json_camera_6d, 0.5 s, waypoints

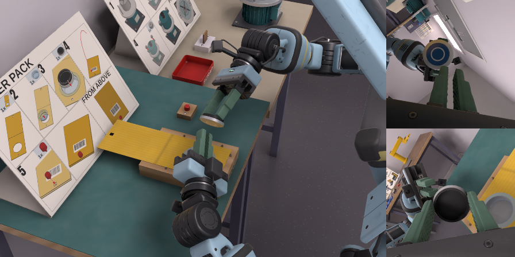R 47 -34 1135, -54 79 -30, -51 -1 86, 49. L 23 20 1077, 8 -77 63, -70 -50 -52, 9. Base. Camera 920, 0 -73 -68
{"right": {"position": [0.047, -0.034, 1.135], "rotation": [-0.673, -0.618, -0.407, -0.508, -0.015, 0.861], "gripper": 0.049}, "left": {"position": [0.023, 0.020, 1.077], "rotation": [-0.714, 0.397, 0.576, -0.695, -0.496, -0.520], "gripper": 0.009}, "base": [0.000, 0.000, 0.000]}

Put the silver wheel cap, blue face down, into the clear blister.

{"right": {"position": [0.025, 0.008, 1.164], "rotation": [-0.851, -0.303, -0.428, -0.290, -0.408, 0.866], "gripper": 0.044}, "left": {"position": [-0.013, 0.027, 1.066], "rotation": [-0.197, 0.688, 0.698, -0.977, -0.196, -0.083], "gripper": 0.000}, "base": [0.000, 0.000, 0.000]}
